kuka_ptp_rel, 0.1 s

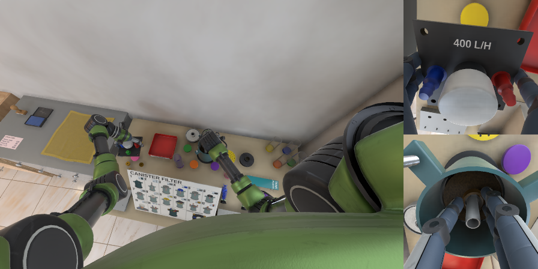R joints -18 -11 102 -21 -56 -146, 443 -139 107, -1 0 -100, -98 17 1, 23, tips 0 -18 155, 12 22 157, -12 23 158. L joints 15 23 61 35 -104 62, 563 286 111, 0 0 -100, -26 -97 0, 113, tips 0 64 146, 12 -66 147, -12 -66 147. Torso joints 758. Base. Head -14 63. Camera 96 -15 984, 44 -11 -89, -25 -97 0

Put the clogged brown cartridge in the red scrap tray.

R: PTP_REL {A1 0.02, A2 -0.07, A3 1.89, A4 0.39, A5 -1.70, A6 -0.75}
R: GRIP(8.3)
L: GRIP(98.1)
